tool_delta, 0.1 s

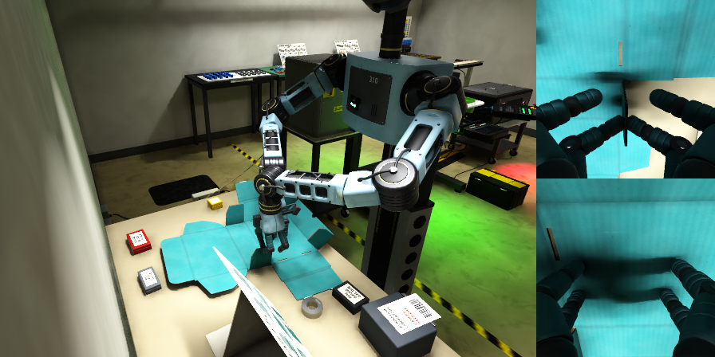R 15 672 958, 0 100 0, 39 -1 -92, 88, tips 19 -50 131, 19 54 131, -19 47 132, -19 -55 131. L 2 622 768, -1 100 0, 39 0 -92, 41, tips 19 29 113, 19 -28 112, -19 -7 121, -19 7 121. Base. Camera 689, 0 46 89, 100 1 0

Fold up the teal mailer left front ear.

R500497512501501500505t500496501i500500500m500507500r500501500 L525499498500501500501t500500500i500499500m500511494r500489494 B500500500
